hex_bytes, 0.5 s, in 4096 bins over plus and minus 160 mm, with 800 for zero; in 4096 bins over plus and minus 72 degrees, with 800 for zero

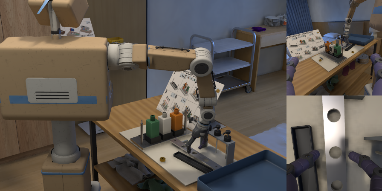R 249 916 1582, -16 96 24, 83 0 55, 52, tips 0 -35 146, 0 34 146. L -488 623 1802, 99 7 -15, -16 7 -99, 126, tips 0 75 146, 0 -74 147. Base. Camera 1784, 0 37 93, 100 0 0

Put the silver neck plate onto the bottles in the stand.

7FA81783681F8007A1ABE80084D7F38007C48018018057FD800800800000800800800800800800800800800
